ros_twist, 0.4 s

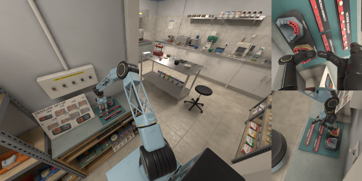R 811 57 69, 0 -1 -100, -94 33 -1, 4, tips 0 -15 158, 30 112 167, 0 13 160, -30 111 167. Camera 10 155 915, 63 -44 -64, -57 -82 0

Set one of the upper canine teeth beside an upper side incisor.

twist: {linear: {x: -0.083, y: -0.060, z: -0.066}, angular: {x: 0.02, y: 0.01, z: 0.85}}
gripper: {position: 0.004}
thumb: {thumb_x: 0.000, thumb_y: 0.000, thumb_z: 0.000}
index: {index_x: 0.000, index_y: 0.018, index_z: -0.016}
middle: {middle_x: 0.000, middle_y: 0.000, middle_z: 0.000}
ring: {ring_x: 0.000, ring_y: 0.015, ring_z: -0.013}
